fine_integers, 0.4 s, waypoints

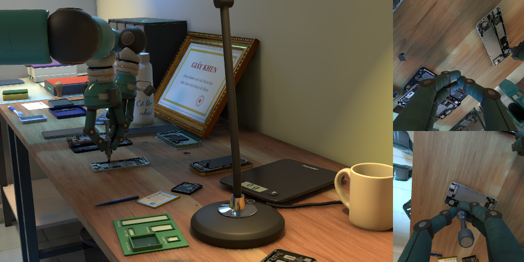R 513 -84 60, 0 0 -100, 96 30 0, 3, tips 0 -9 145, 12 9 146, -12 13 145. L 580 46 55, -29 -12 -95, -70 -65 29, 0, tips 0 6 145, 12 -4 146, -12 -3 146. Base. Camera 172 -1256 391, 43 87 -25, 90 -45 -2
51335,-8419,6036,18615,25251,-1,341,0,-947,14504,1152,904,14599,-1152,1304,14544,58028,4552,5461,26502,-11751,-3188,0,0,567,14510,1152,-393,14625,-1151,-317,14632,0,0,0

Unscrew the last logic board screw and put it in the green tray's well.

51335,-8419,5636,18651,25232,-10,0,0,469,13799,1151,384,14385,-1152,-403,13743,57971,4561,5391,26459,-11707,-3119,0,0,388,14444,1151,-241,14542,-1151,-162,14586,53,0,2
